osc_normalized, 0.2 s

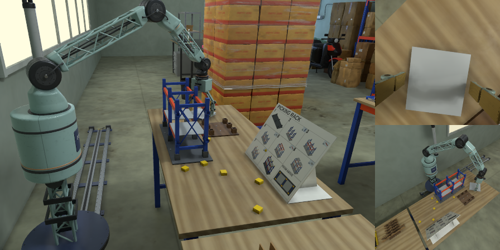R 930 258 26, 0 0 -100, 57 -82 0, 168. Base. Camera 294 -1469 658, 28 89 -37, 96 -29 1

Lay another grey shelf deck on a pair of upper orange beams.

[0.000, 0.000, 0.000, 0.000, 0.000, 0.000, -0.59, 0.000, 0.000, 0.000]
